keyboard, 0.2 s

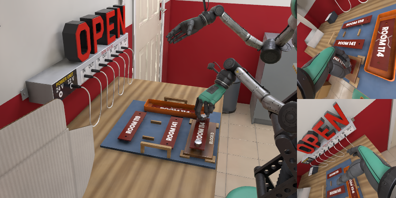R 143 316 1267, -51 39 -77, -72 31 63, 96, tips 15 -12 123, 21 106 124, 4 106 125, -13 107 122, -28 104 102. L 237 569 982, 0 100 0, 86 0 51, 17, tips 15 -31 123, 24 -64 125, 6 -62 125, -10 -43 56, -22 -42 51. Base. Camera 633, 1 45 89, 100 -2 0

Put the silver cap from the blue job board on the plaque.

L> f1 x15
